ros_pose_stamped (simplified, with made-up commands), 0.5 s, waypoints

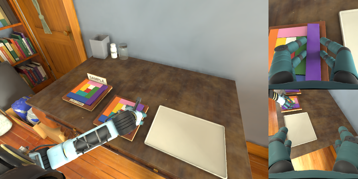R 535 -284 344, 32 73 -60, 94 -30 14, 112, tips 19 -66 131, 19 66 131, -19 66 131, -19 -66 131. L 492 204 53, 71 13 -69, 2 -99 -17, 28, tips 19 22 131, 19 -22 131, -19 -23 131, -19 23 131. Base. Camera 128 36 582, 66 32 -67, 44 -90 0
right_pose: {position: {x: 0.5349, y: -0.2843, z: 0.3439}, orientation: {x: -0.705, y: -0.553, z: -0.392, w: 0.209}}
right_gripper: {position: 0.1117}
right_thumb: {thumb_x: 0.0186, thumb_y: -0.0659, thumb_z: 0.1312}
right_index: {index_x: 0.0186, index_y: 0.0657, index_z: 0.1312}
right_middle: {middle_x: -0.0186, middle_y: 0.0657, middle_z: 0.1312}
right_ring: {ring_x: -0.0186, ring_y: -0.0657, ring_z: 0.1312}
left_pose: {position: {x: 0.4923, y: 0.2044, z: 0.0527}, orientation: {x: -0.919, y: 0.024, z: -0.384, w: 0.082}}
left_gripper: {position: 0.0284}
left_thumb: {thumb_x: 0.0186, thumb_y: 0.0223, thumb_z: 0.1310}
left_index: {index_x: 0.0186, index_y: -0.0223, index_z: 0.1308}
left_middle: {middle_x: -0.0186, middle_y: -0.0233, middle_z: 0.1311}
left_ring: {ring_x: -0.0186, ring_y: 0.0234, ring_z: 0.1314}
base: {forward: 0.0000, left: 0.0000, turn_left: 0.000}

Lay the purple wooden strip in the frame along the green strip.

right_pose: {position: {x: 0.5349, y: -0.2841, z: 0.3440}, orientation: {x: -0.705, y: -0.553, z: -0.392, w: 0.209}}
left_pose: {position: {x: 0.4928, y: 0.2046, z: 0.0532}, orientation: {x: -0.919, y: 0.025, z: -0.385, w: 0.083}}
left_gripper: {position: 0.0463}
left_thumb: {thumb_x: 0.0186, thumb_y: 0.0313, thumb_z: 0.1310}
left_index: {index_x: 0.0186, index_y: -0.0313, index_z: 0.1309}
left_middle: {middle_x: -0.0186, middle_y: -0.0235, middle_z: 0.1290}
left_ring: {ring_x: -0.0186, ring_y: 0.0222, ring_z: 0.1283}
